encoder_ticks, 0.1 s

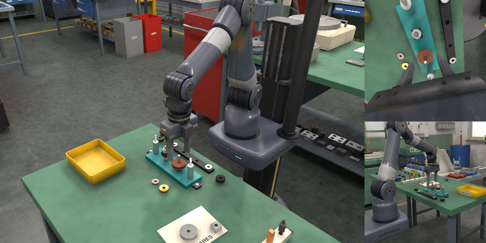R joints -10 26 88 0 66 -80, 479 76 906, 0 0 -100, -100 0 0, 58. Torso joints 397. Base. Camera 999 660 1475, -58 -64 -51, -74 67 1
1932,2339,3055,2049,2797,1142,58,397,0,0,2048

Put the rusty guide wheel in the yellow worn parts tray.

1932,2354,3071,2049,2766,1142,58,397,0,0,2048
